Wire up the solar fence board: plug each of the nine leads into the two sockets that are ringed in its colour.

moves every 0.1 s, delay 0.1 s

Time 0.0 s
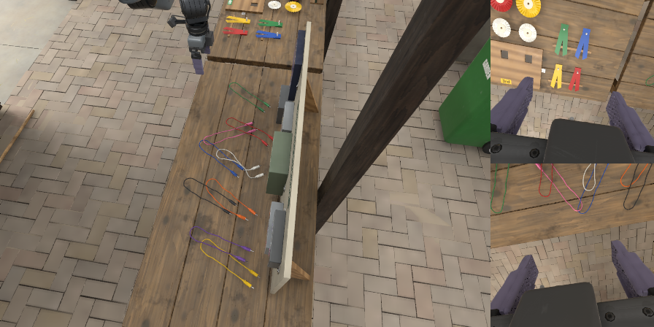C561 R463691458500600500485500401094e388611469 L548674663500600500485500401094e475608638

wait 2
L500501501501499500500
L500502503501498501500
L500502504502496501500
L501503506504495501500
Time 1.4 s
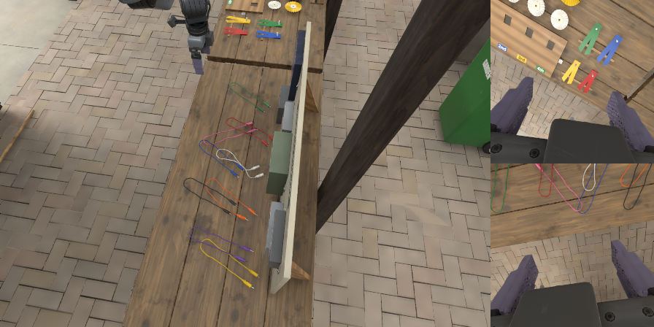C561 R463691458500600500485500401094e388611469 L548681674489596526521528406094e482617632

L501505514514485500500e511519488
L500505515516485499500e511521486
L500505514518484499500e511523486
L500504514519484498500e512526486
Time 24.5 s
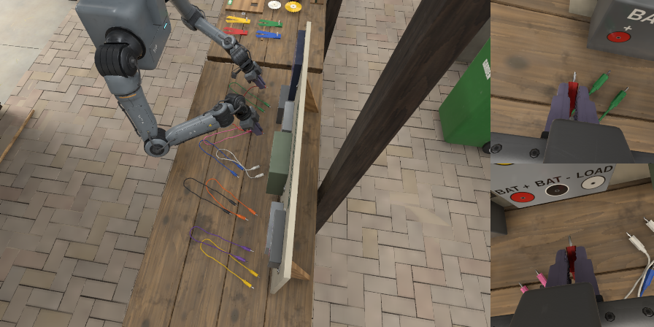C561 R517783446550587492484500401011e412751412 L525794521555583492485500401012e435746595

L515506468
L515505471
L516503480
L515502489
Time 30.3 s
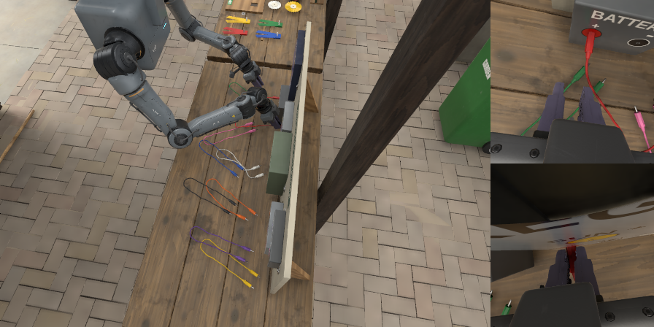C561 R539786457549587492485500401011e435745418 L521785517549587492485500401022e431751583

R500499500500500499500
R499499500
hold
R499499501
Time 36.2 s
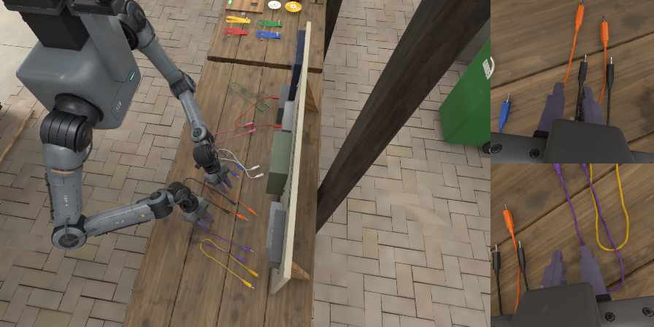C561 R464794336543587474447500415021e357736319 L483797375539587469438500421022e432746478

R499501496e498499500 L500500496
Re500499499
hold
hold
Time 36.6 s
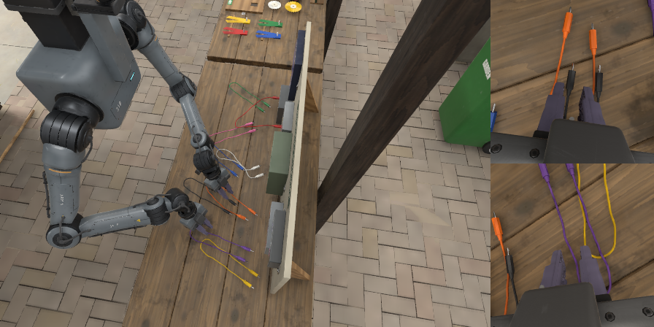C561 R463795335543587474447501415021e357736319 L483797374539587469438500422022e432746477

L506514496
L512526492
L511527492
L505523496
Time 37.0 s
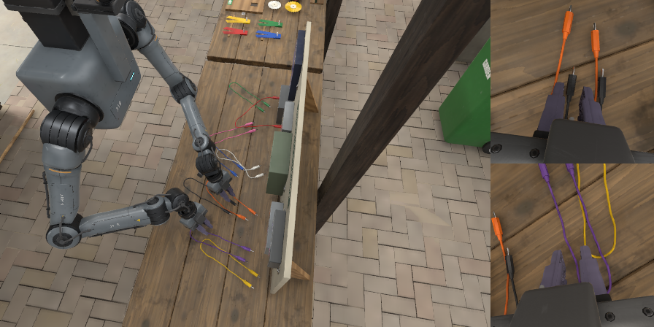C561 R463795335543587474447500415021e357736319 L486804372539587469438500421022e434744472

L501517499
L500510500
L500504500
hold
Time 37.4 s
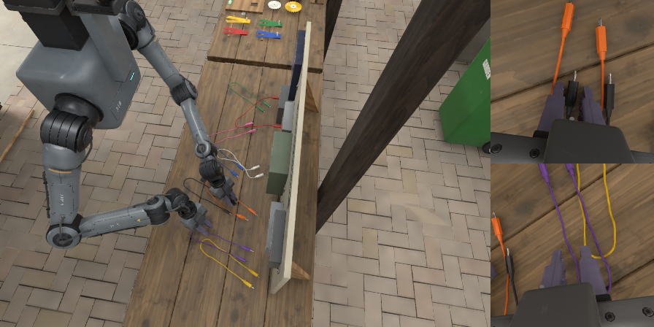C561 R463795335543587474447500415021e357736319 L487811371539587469438500422022e434744471

hold
L500500500500500500478
hold
hold
hold
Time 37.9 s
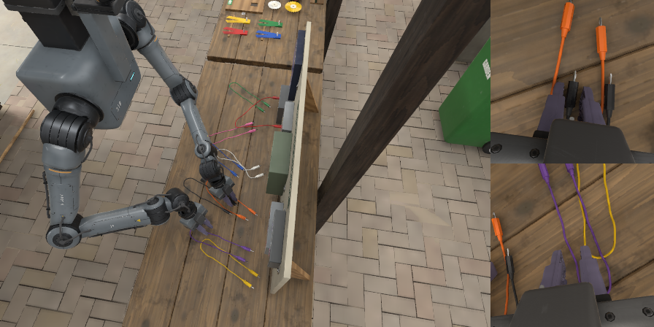C561 R463795335543587474447500415021e357736319 L487811371539587469438500422013e434744471

hold
hold
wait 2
L498488502
R501500502 L497477506
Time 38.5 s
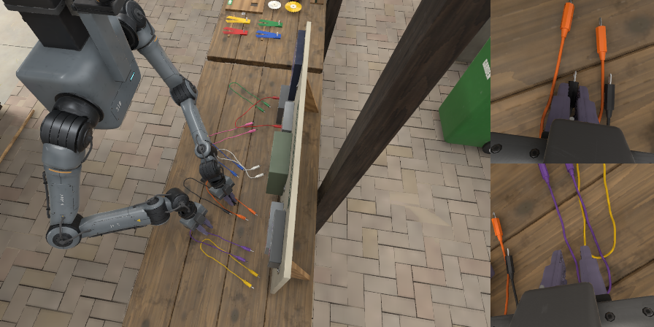C561 R463795335543587474447500415021e357736319 L486809371539586469438500422011e434744472

R506501512 L502477519
R511502524 L507481531e499507530
R515502534 L510484540e496507533
R517503538 L511486541e492507532
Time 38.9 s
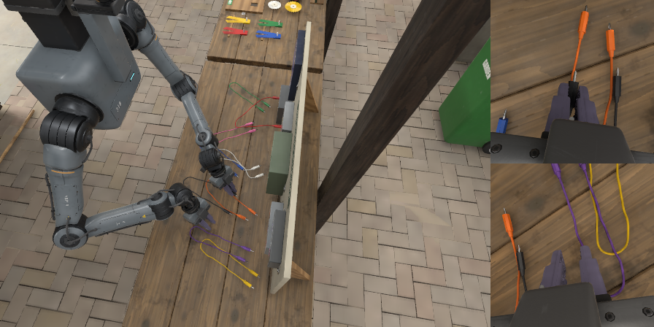C561 R467795345543587474447500415021e364738318 L488799383540586469438500422011e432747484

R517503539 L511488540e489507529
R517503538 L511488539e488506525
R514502531500500500500 L509490533
R510502522 L507493524
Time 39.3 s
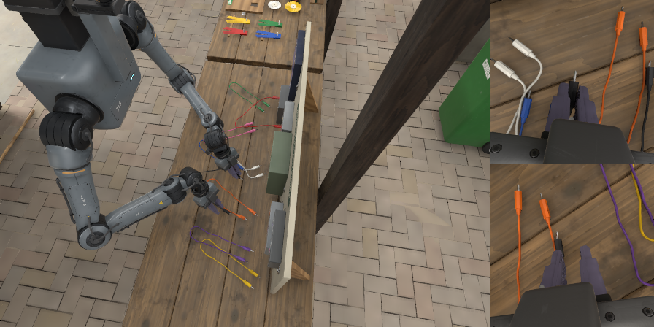C561 R475797362543586474447500415021e380740320 L493794402539586469438500422011e427750495

R504501511 L503497511
hold
R500500500500500500500
L500500500
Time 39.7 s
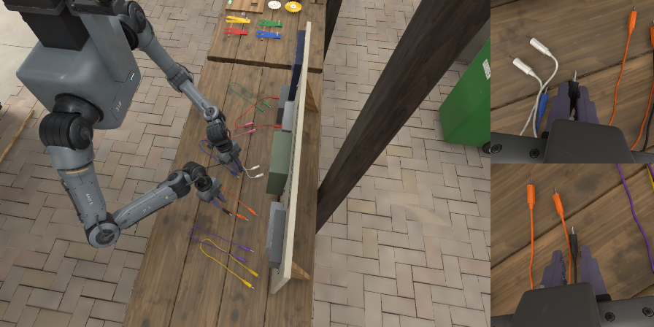C561 R476797363542587473447500415021e383740321 L494793403539587469438500422011e426750496

hold
hold
hold
R506513495500503500500
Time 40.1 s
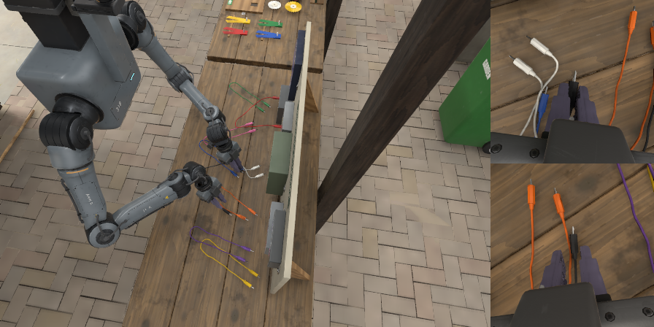C561 R476797364543587473447500415021e383741321 L494793403539587469438500422011e426750496

R511525491500505500500
R510526492500504500500
R504522496
R501516499
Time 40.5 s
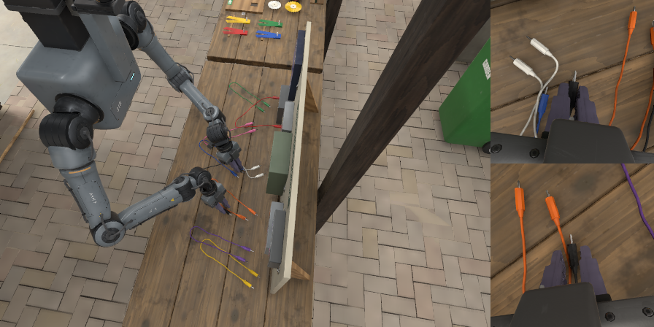C561 R479808361541587471442500418021e387741322 L494793403540586469438500422011e426750496

R500510499
hold
hold
R500500500500500500479
